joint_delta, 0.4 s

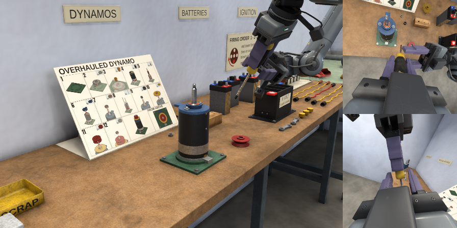R joints 30 3 -110 28 57 54 46, 395 98 284, 11 99 12, 83 -16 53, 44. L joints -21 6 -11 116 -22 -63 21, 384 122 307, 45 -24 -86, -27 -95 13, 30. Torso joints 774. Base. Camera 143 942 427, 49 -82 -30, -86 -52 -1

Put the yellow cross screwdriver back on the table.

R499493501496495493494460 L500500500500499500500470 B500500500
